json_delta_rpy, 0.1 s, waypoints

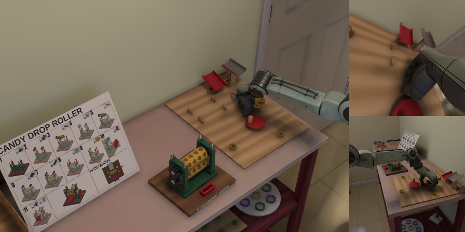R 667 -33 8, 0 0 -100, 77 -64 0, 3, tips 22 40 129, 24 71 130, 8 53 89, -13 48 80. Base. Camera -197 1321 1358, 51 -56 -66, -74 -67 0

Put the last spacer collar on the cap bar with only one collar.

{"arm": {"position": {"x": -0.9, "y": 0.2, "z": -1.4}, "rotation": {"roll": 0.0, "pitch": 0.2, "yaw": 0.1}, "grip": 0.02, "thumb": {"thumb_x": 0.5, "thumb_y": 1.0, "thumb_z": -2.0}, "index": {"index_x": 0.5, "index_y": -2.4, "index_z": -1.0}, "middle": {"middle_x": 0.0, "middle_y": 0.0, "middle_z": -1.4}, "ring": {"ring_x": 0.0, "ring_y": -0.1, "ring_z": -0.7}}, "base": {"forward": 0.6, "left": 0.0, "turn_left": 0.0}}
